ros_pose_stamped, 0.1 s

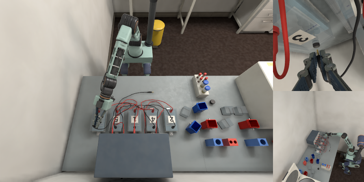R 736 -245 101, 74 -35 -57, 43 91 0, 10. Base. Camera 890 13 889, -44 0 -90, 0 100 0
pose: {position: {x: 0.7364, y: -0.2448, z: 0.1007}, orientation: {x: 0.193, y: 0.865, z: -0.101, w: 0.451}}
gripper: {position: 0.0099}
base: {forward: 0.0000, left: 0.0000, turn_left: 0.000}

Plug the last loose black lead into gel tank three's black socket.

pose: {position: {x: 0.7366, y: -0.2438, z: 0.0967}, orientation: {x: 0.193, y: 0.865, z: -0.101, w: 0.451}}
gripper: {position: 0.0000}
base: {forward: 0.0000, left: 0.0001, turn_left: 0.000}
